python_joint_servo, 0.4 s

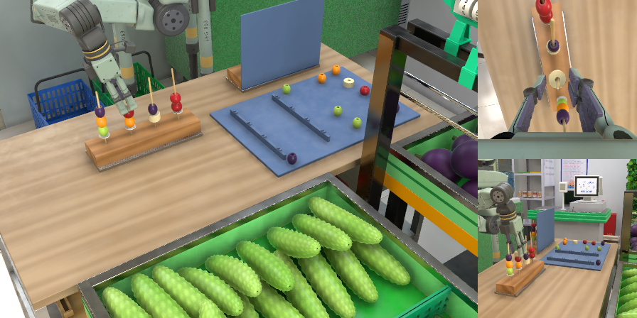R joints 82 104 -72 97 -57 101 -73, 636 -187 152, -3 28 -96, 99 11 0, 40. Torso joints 589. Base. Camera 1928 -240 934, -76 21 -61, 27 96 -1
arm.servo_j([1.434, 1.813, -1.264, 1.696, -0.995, 1.758, -1.278])
arm.gripper.move(0.040)
torso.move(0.589)
base.move(0.000, 0.000, 0.000)

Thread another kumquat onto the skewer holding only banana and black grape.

arm.servo_j([1.428, 1.832, -1.246, 1.674, -0.977, 1.779, -1.277])
arm.gripper.move(0.044)
